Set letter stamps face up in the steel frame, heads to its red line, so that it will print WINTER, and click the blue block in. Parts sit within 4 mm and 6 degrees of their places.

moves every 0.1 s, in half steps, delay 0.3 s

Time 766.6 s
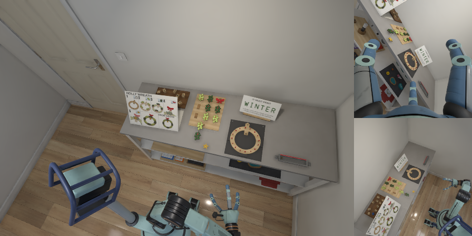C560 R517788285493518598591462513142t500418647i571541647m429541647e461723261

hold
R500496500
R500486500e499486499
R500472500e500470497
R501460501e499460499
R500450503e494456500
R499446501e493456501
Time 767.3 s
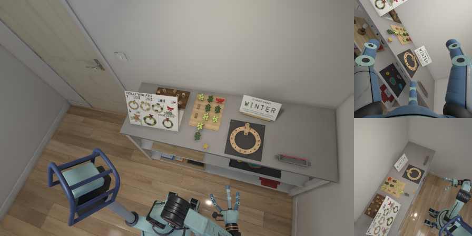C560 R517785285493518598591462513142t500418647i571541647m429541647e461722261

R500452500e496458499
R500460500e500460497
R500460500e501458496
R501460501e503456494
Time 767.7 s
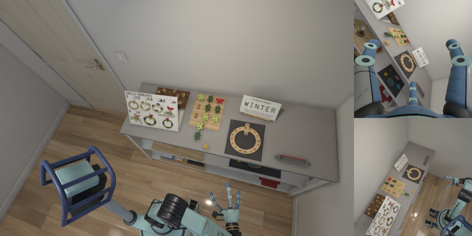C560 R516774286493518598591461513142t500418647i571541647m429541647e460713261

R501458501501500499500e503456494
R500458500e503456494
R500462500e502456493
R500462500e502454493
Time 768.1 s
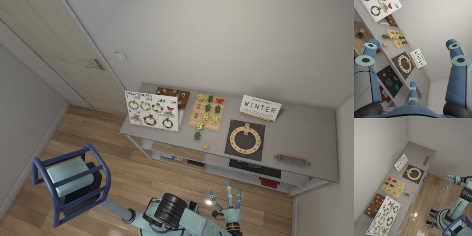C560 R517765286493518598591461513142t500418647i571541647m429541647e460703260

R500470500e504456490
R501482499499500501500e506466489
R500496497
hold
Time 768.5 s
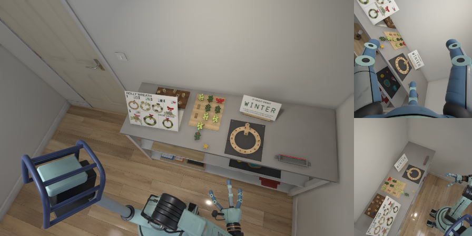C560 R517757286493517598591461513142t500418647i571541647m429541647e460694259

R497500494
hold
hold
B502499500
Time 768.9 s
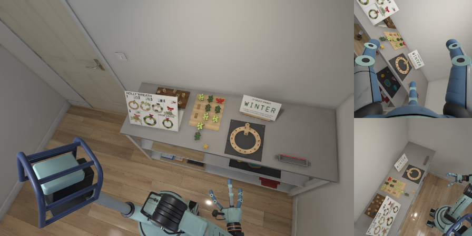C560 R517756285493518598591462513142t500418647i571541647m429541647e461689257

B509496500
B520490499
B532483499
B543477499
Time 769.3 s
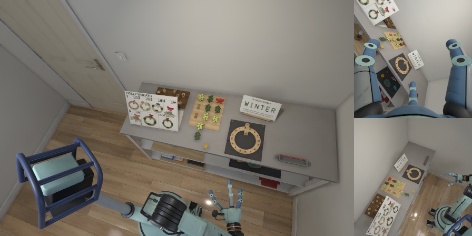C560 R517755286493517598591461513142t500418647i571541647m429541647e461689257

B550474499
B553473499
B553473499
B549474499
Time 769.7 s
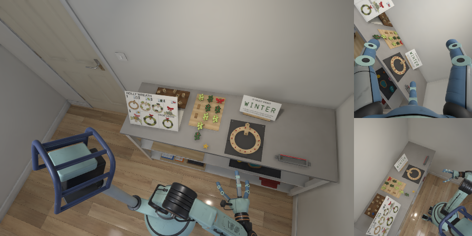C560 R529755298493517598591461513142t500418647i571541647m429541647e471689268

B542478499
B533483499
B521489499
B508495500
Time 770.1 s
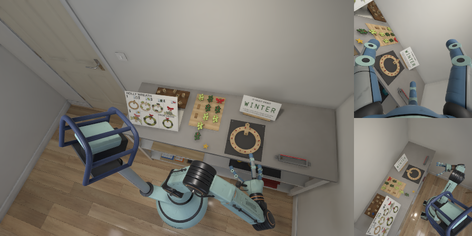C560 R547756316494518598591462513142t500418647i571541647m429541647e489689286

hold
hold
hold
hold
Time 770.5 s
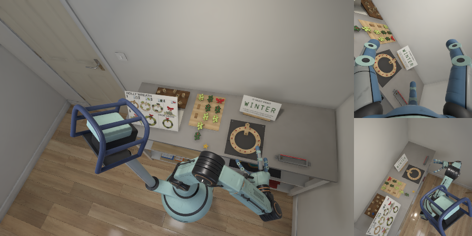C560 R553756323494518598591462513142t500418647i571541647m429541647e497689294

hold
hold
hold
R491504522497498497500
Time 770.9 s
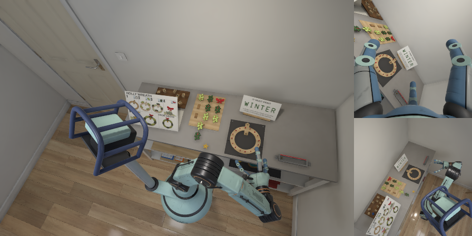C560 R553755322494517598591461513142t500418647i571541647m429541647e496689294

R481510552492496494500
R470518584486494491500
R461526607483492488500
R455528618482490487500
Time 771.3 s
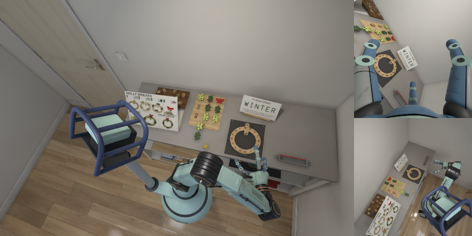C560 R551756325493519598591460514142t500418647i571541647m429541647e496689295

R454530622482490487500
R454530622482488487500
R452530624482488487500
R452528624483488488500
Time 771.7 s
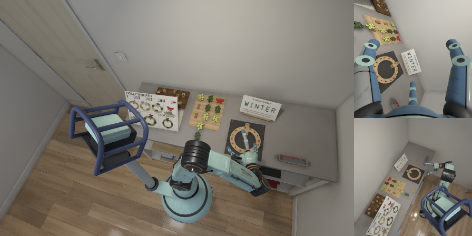C560 R543762349489532594586455526142t500418647i571541647m429541647e487685306

R451528625483488488500
R449530621485486490500
R449530621485486490500
R449530621485486490500
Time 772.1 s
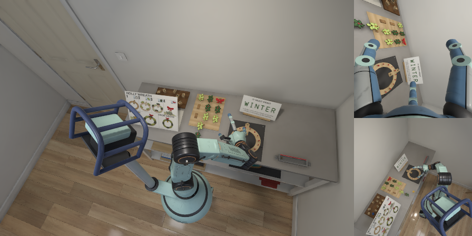C560 R532769376483545588578452540142t500418647i571541647m429541647e477683313

R448530619486486491500
R444530621486484491500
R441530620486484491500
R440532619486484491500
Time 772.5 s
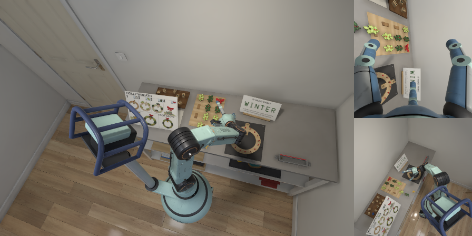C560 R520777402478557579569452554142t500418647i571541647m429541647e475684319

R435532618486482494500
R433534617486482494500
R430536615486480494500
R426536610487480496500
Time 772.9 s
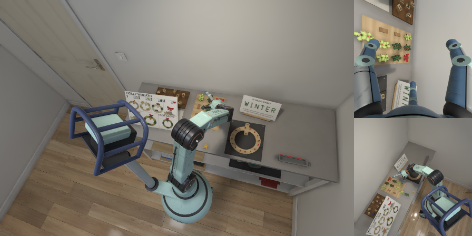C560 R507784427472567569558455568142t500418647i571541647m429541647e479687330

R421536609487480496500
R419538606487480496500
R414540602489478497500
R409542593490478498500
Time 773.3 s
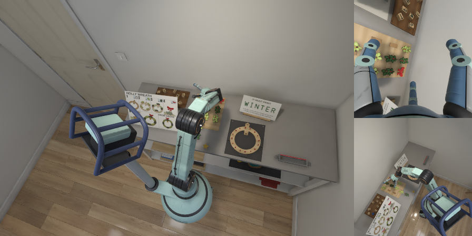C560 R490793451465576556545461581142t500418647i571541647m429541647e481694348

R405544589490478498500
R398544584489478500500
R395546573489478500500
R393548561490480501500
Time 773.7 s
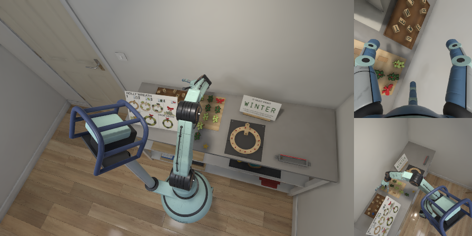C560 R471802472459581542529468590142t500418647i571541647m429541647e478708368

R393548553491482503500
R403546540494484503500
R420544530497488503500
R447534517499494501500
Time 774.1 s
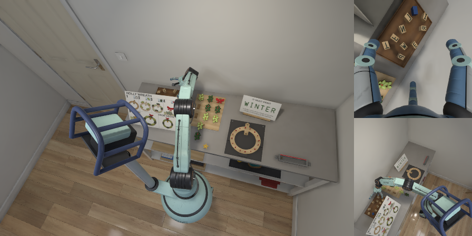C560 R447812486454584527514477596142t500418647i571541647m429541647e470727385

R469524508
R487512501501498501500
hold
hold
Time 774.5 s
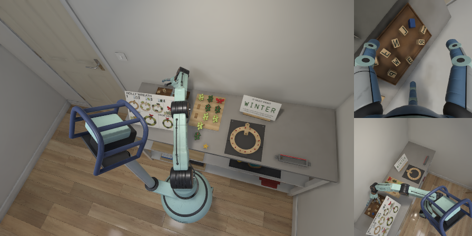C560 R432821492452585521507480598142t500418647i571541647m429541647e463744393

hold
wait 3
Rt500502500i495497501m505497501
Rt500519506i480489506m520489506
Rt500530508i479488506m521488506
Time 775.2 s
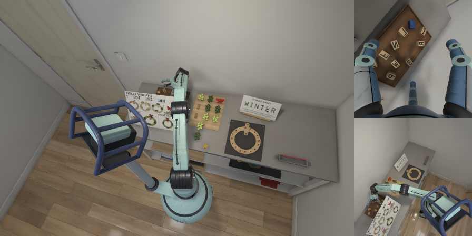C560 R431822492451585521506479598142t500418647i571541647m429541647e462745394

Rt500528506i479488504m521488504
Rt500518502i485491501m518489501
Rt500509500i490494500m514492500
Rt500507499i492495499m512493499
Rt500508498i493496498m509495498
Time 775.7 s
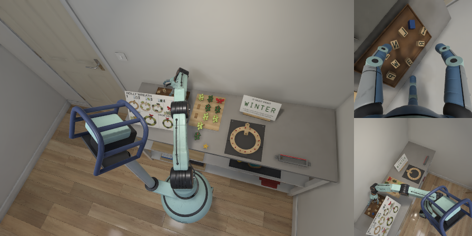C560 R431822492451585521506479598100t500444654i551529652m449529652e462745394

Rt500510497i494497498m507496498
Rt500511496i494497497m506497497
Rt500511495i494497497m505497497
Rt500508496i495497497m505497497
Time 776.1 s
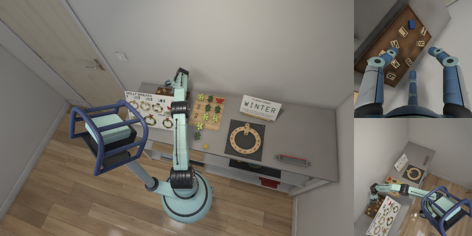C560 R431822492451585521506479598070t500456653i539522652m465520652e462745394

R501504501i496498498
R508522500499500499500t500502499
R516544499496500496500
R523564498497500494500
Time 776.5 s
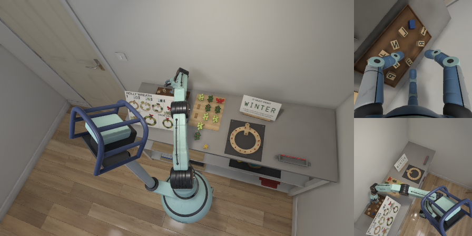C560 R431822492451585521506479598050t500470648i531518648m472516648e462745394

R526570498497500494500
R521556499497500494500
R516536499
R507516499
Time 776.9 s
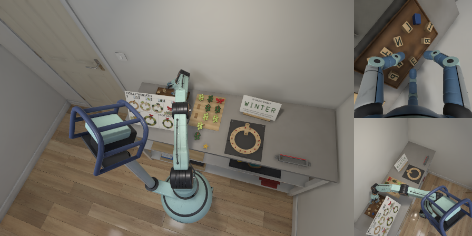C560 R434830491453586519505481598046t500472647i529517647m473515647e463750395

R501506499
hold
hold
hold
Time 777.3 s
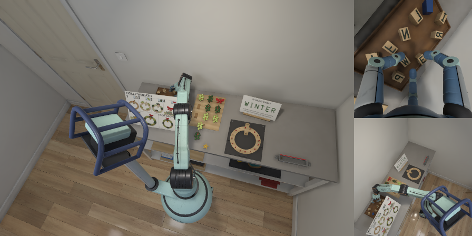C560 R438839491455587518505482598046t500472647i529517647m473515647e464755397

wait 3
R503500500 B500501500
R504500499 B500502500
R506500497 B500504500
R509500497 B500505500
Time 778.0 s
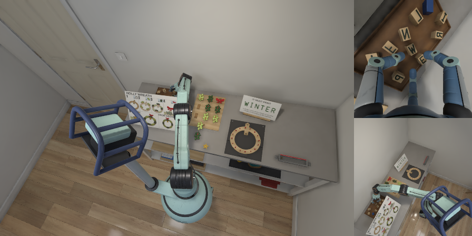C560 R438839491455587518505482598046t500472647i529517647m473515647e464755397

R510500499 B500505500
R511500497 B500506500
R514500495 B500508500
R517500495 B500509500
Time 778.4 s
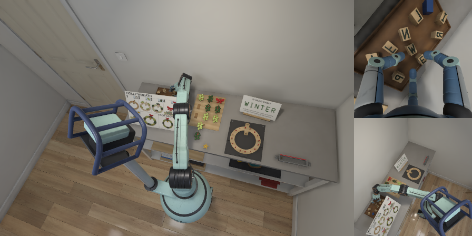C560 R438839491455587518505482598046t500472647i529517647m473515647e463755397

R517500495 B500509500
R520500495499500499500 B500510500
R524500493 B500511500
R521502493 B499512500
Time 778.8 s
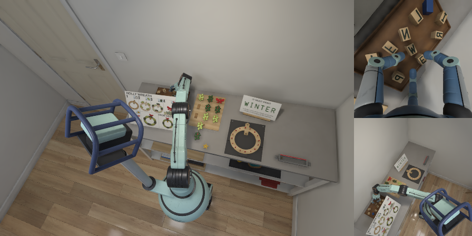C560 R438839491455587518505482598046t500472647i529517647m473515647e462753397

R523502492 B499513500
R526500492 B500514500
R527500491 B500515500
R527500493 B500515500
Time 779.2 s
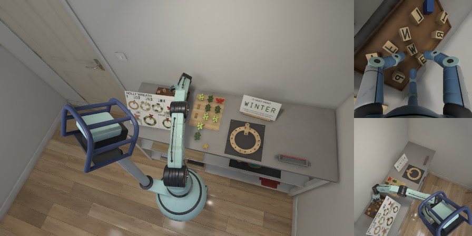C560 R438839491456588518505482598046t500472647i529517647m473515647e460752398

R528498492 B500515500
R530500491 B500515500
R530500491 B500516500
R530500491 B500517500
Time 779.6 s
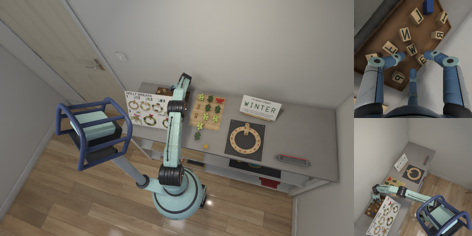C560 R438839491456588518505482598046t500472647i529517647m473515647e457750399

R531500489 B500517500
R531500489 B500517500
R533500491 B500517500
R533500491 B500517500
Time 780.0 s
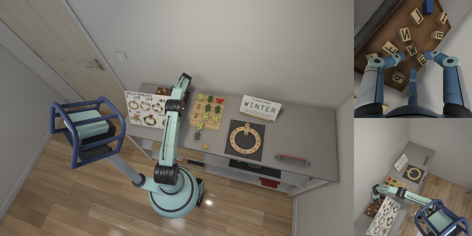C560 R437839491455588518505482598046t500472647i529517647m473515647e453749400

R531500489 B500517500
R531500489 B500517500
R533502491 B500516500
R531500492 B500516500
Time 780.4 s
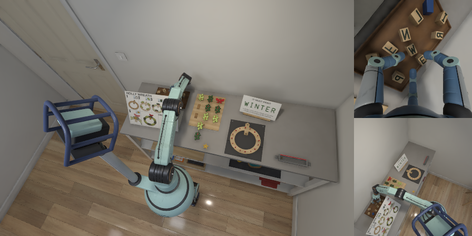C560 R437839491455588518505482598046t500472647i529517647m473515647e450748401

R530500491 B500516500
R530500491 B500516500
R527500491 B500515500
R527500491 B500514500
